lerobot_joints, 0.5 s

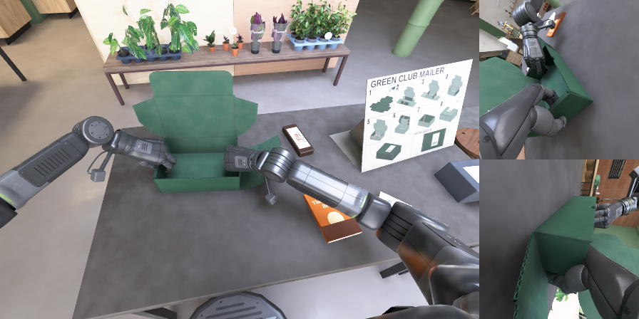R joints 37 34 -55 99 29 -37 -46, 556 -89 32, 78 -12 -61, 10 99 -6, 0, tips 17 38 124, 23 50 125, 5 49 124, -10 43 55, -22 42 51. L joints 63 39 -69 75 99 -60 -79, 545 155 45, 26 -3 -97, 13 99 0, 12, tips 14 -36 123, 23 -63 123, 6 -63 124, -10 -44 56, -22 -42 51. Torso joints 290. Base. Head -10 48. Camera 90 -13 596, 63 -12 -77, -17 -98 1
{"right_j1.pos": 37.3, "right_j2.pos": 33.5, "right_j3.pos": -54.7, "right_j4.pos": 98.7, "right_j5.pos": 28.6, "right_j6.pos": -37.4, "right_j7.pos": -46.4, "right_grip.pos": 0, "right_thumb_x.pos": 17.4, "right_thumb_y.pos": 37.5, "right_thumb_z.pos": 124.3, "right_index_x.pos": 22.8, "right_index_y.pos": 49.9, "right_index_z.pos": 125.4, "right_middle_x.pos": 5.5, "right_middle_y.pos": 48.8, "right_middle_z.pos": 124.4, "right_ring_x.pos": -9.9, "right_ring_y.pos": 42.9, "right_ring_z.pos": 55.2, "right_little_x.pos": -22.0, "right_little_y.pos": 41.7, "right_little_z.pos": 50.7, "left_j1.pos": 63.4, "left_j2.pos": 38.6, "left_j3.pos": -69.1, "left_j4.pos": 75.4, "left_j5.pos": 99.2, "left_j6.pos": -59.9, "left_j7.pos": -78.8, "left_grip.pos": 13, "left_thumb_x.pos": 14.2, "left_thumb_y.pos": -36.1, "left_thumb_z.pos": 123.1, "left_index_x.pos": 22.9, "left_index_y.pos": -63.0, "left_index_z.pos": 123.4, "left_middle_x.pos": 5.8, "left_middle_y.pos": -63.2, "left_middle_z.pos": 123.7, "left_ring_x.pos": -10.2, "left_ring_y.pos": -43.5, "left_ring_z.pos": 55.8, "left_little_x.pos": -22.1, "left_little_y.pos": -41.9, "left_little_z.pos": 51.1, "t1.pos": 290.0, "forward.pos": 0.0, "left.pos": 0.0, "turn_left.pos": 0.0, "pan.pos": -10.0, "tilt.pos": 48.0}

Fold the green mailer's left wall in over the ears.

{"right_j1.pos": 37.0, "right_j2.pos": 33.4, "right_j3.pos": -54.7, "right_j4.pos": 98.3, "right_j5.pos": 28.1, "right_j6.pos": -36.9, "right_j7.pos": -46.5, "right_grip.pos": 0, "right_thumb_x.pos": 20.1, "right_thumb_y.pos": 67.2, "right_thumb_z.pos": 110.3, "right_index_x.pos": 18.9, "right_index_y.pos": 33.6, "right_index_z.pos": 117.4, "right_middle_x.pos": 4.9, "right_middle_y.pos": 36.8, "right_middle_z.pos": 117.4, "right_ring_x.pos": -10.0, "right_ring_y.pos": 43.0, "right_ring_z.pos": 55.3, "right_little_x.pos": -21.4, "right_little_y.pos": 41.2, "right_little_z.pos": 51.0, "left_j1.pos": 63.4, "left_j2.pos": 38.5, "left_j3.pos": -69.1, "left_j4.pos": 75.3, "left_j5.pos": 99.2, "left_j6.pos": -60.0, "left_j7.pos": -78.5, "left_grip.pos": 34, "left_thumb_x.pos": 15.1, "left_thumb_y.pos": -22.6, "left_thumb_z.pos": 124.5, "left_index_x.pos": 23.4, "left_index_y.pos": -71.1, "left_index_z.pos": 124.9, "left_middle_x.pos": 5.8, "left_middle_y.pos": -69.8, "left_middle_z.pos": 124.7, "left_ring_x.pos": -10.2, "left_ring_y.pos": -41.5, "left_ring_z.pos": 62.6, "left_little_x.pos": -20.9, "left_little_y.pos": -39.4, "left_little_z.pos": 56.5, "t1.pos": 290.2, "forward.pos": -0.1, "left.pos": 0.1, "turn_left.pos": 0.0, "pan.pos": -10.0, "tilt.pos": 48.0}
